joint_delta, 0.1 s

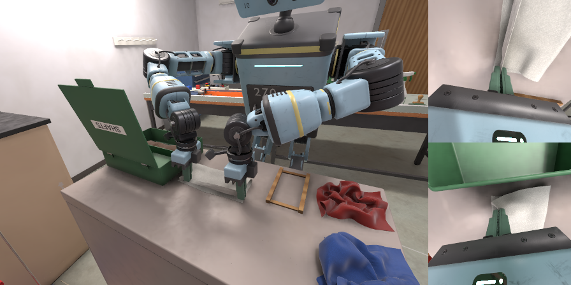R joints 122 32 -121 97 91 -67 148, 508 -197 20, 0 -9 -100, -99 -11 1, 2. L joints 113 6 -109 78 91 -74 -18, 512 4 20, 0 6 -100, -100 0 0, 2. Torso joints 418. Base. Camera 943 169 420, -78 -45 -44, -48 88 -5

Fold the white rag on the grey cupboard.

R498497502489503499492513 L498501503491503501485513 B500500500
